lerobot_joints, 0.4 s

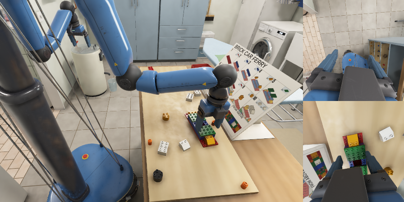R joints 72 12 94 0 -105 66, 215 -621 63, 0 0 -100, -68 73 0, 73. L joints 15 -3 129 0 -114 5, 412 304 160, 21 5 -98, 34 -94 2, 94. Torso joints 781. Base. Camera -294 -650 531, 69 39 -61, 51 -86 2
{"right_j1.pos": 71.6, "right_j2.pos": 11.9, "right_j3.pos": 93.5, "right_j4.pos": 0.1, "right_j5.pos": -105.2, "right_j6.pos": 65.6, "right_grip.pos": 77, "left_j1.pos": 14.9, "left_j2.pos": -2.9, "left_j3.pos": 129.1, "left_j4.pos": 0.0, "left_j5.pos": -113.9, "left_j6.pos": 5.4, "left_grip.pos": 100, "t1.pos": 780.5, "forward.pos": 0.0, "left.pos": 0.0, "turn_left.pos": 0.0}

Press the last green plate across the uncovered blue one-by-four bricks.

{"right_j1.pos": 64.6, "right_j2.pos": 18.3, "right_j3.pos": 83.8, "right_j4.pos": -0.1, "right_j5.pos": -102.2, "right_j6.pos": 75.0, "right_grip.pos": 77, "left_j1.pos": 15.0, "left_j2.pos": -3.0, "left_j3.pos": 129.2, "left_j4.pos": 0.1, "left_j5.pos": -113.9, "left_j6.pos": 5.3, "left_grip.pos": 100, "t1.pos": 780.5, "forward.pos": -0.1, "left.pos": -0.1, "turn_left.pos": 0.0}
